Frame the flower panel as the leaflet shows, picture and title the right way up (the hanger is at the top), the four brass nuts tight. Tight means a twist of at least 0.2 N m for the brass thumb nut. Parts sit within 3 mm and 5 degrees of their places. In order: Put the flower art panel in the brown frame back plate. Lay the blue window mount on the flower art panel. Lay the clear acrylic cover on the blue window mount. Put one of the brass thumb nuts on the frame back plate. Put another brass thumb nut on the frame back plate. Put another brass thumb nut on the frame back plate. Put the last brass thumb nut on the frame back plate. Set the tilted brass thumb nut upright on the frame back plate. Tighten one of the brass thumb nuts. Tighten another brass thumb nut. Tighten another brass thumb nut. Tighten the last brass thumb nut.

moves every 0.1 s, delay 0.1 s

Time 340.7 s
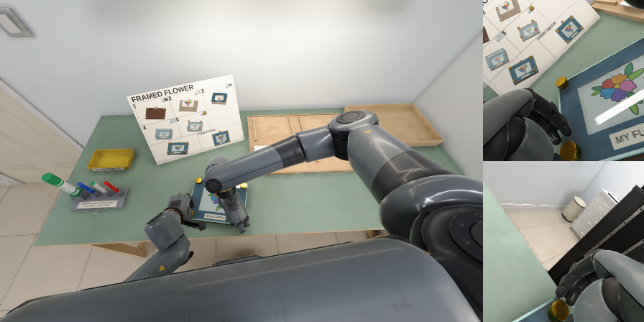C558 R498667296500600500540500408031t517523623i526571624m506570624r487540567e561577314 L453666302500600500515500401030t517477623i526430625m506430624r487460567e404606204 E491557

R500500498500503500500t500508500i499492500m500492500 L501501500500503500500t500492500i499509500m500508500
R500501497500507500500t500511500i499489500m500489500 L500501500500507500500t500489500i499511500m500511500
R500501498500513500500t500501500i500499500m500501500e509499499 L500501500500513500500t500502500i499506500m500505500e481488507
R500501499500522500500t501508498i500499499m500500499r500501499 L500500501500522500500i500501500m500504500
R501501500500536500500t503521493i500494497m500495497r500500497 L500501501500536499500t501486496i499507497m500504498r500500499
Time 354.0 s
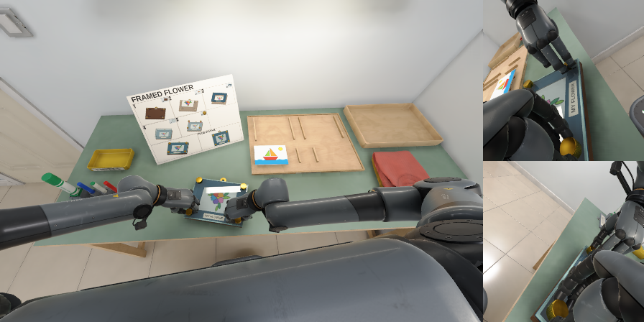C558 R497668295500600500400500500014t516529623i525562624m506558624r486543556e603589280 L453667303500600500402500480013t517470623i525437624m506445623r486457556e375564252 E491557

R500498500500506499500 L500500499500506500500
R500498501500506499500 L500500500500506501500
R500499500500506500500 L500500500500506501500
R500499500500509500500 L500500499500509500500e502496509
R500498500500513500500i498481493m500491496 L500499499500513500500
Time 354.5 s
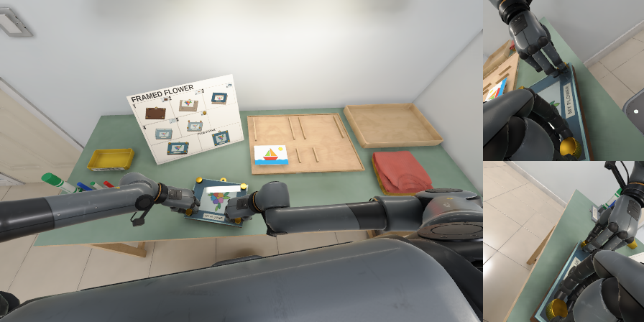C558 R497668295500600500401500511013t516529623i525562624m506556623r486543556e604592276 L453667302500600500400500492013t517470623i525437624m506445623r486457556e376564254 E491557

R500498500500513500500 L500499499500513501500
R500499500501509500500 L500500499500510501500
R500499500501506500500 L500500499500507501500
R499499500500506500500 L500500500500505500500
R500498501500506500500 L500499500500506500500
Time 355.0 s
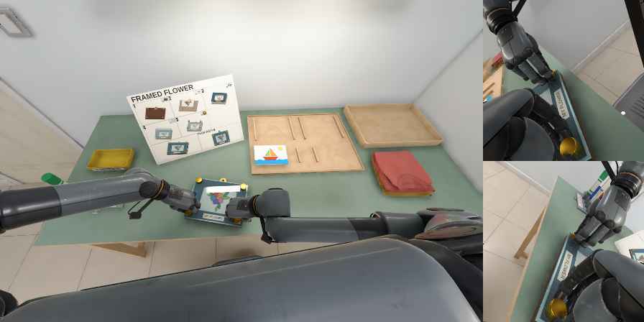C558 R497668295500600500404500528013t516530622i525563625m506556623r486543556e604597267 L453667302500600500401500510013t517470623i525437624m506445623r486457556e378564259 E491557

R500498501500506500500 L500499499500506501500
R500499500500506500500t509529488i498480491m500494497 L500500499500506501500m500509496
R500499500501506500500 L500500499500506500500
R500499500500499500500 L500499500500499500500
Ri498479492m500496498
